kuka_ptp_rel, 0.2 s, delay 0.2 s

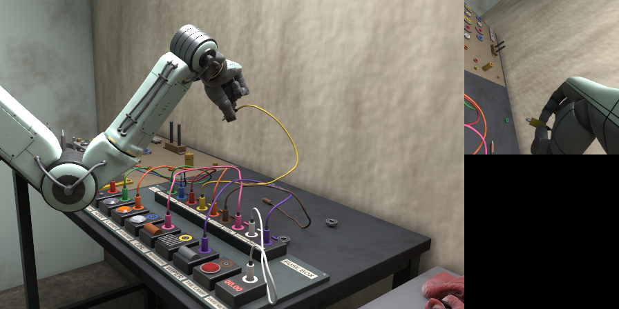R joints 55 35 108 45 -94 -54, 576 -416 258, 44 -27 -86, 88 32 35, 0, tips 23 43 128, 25 67 131, 8 54 76, -13 52 67. Torso joints 624. Base. Camera -471 -829 476, 89 36 -27, 38 -93 2

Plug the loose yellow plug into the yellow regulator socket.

PTP_REL {A1 5.60, A2 -3.40, A3 4.01, A4 7.59, A5 -1.20, A6 -8.72}
